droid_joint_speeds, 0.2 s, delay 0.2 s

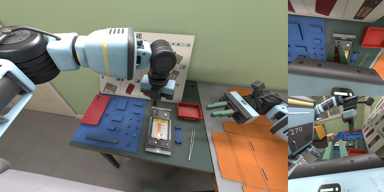R joints 87 54 -65 85 -19 81 -97, 477 -192 113, -32 95 0, 95 32 0, 20. L joints 130 13 -98 90 97 -83 -113, 509 8 75, 0 0 -100, -16 -99 0, 10. Torso joints 308. Base. Head 9 49. Camera 222 12 443, 65 10 -75, 15 -99 0

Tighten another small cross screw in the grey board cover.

[0.05, 0.02, -0.04, 0.03, 0.03, -0.02, 0.00, 0.82, 0.13, -0.04, -0.12, -0.02, 0.13, 0.07, 2.11, 1.00, -0.013, 0.000, 0.000, 0.00, 0.00, 0.00]
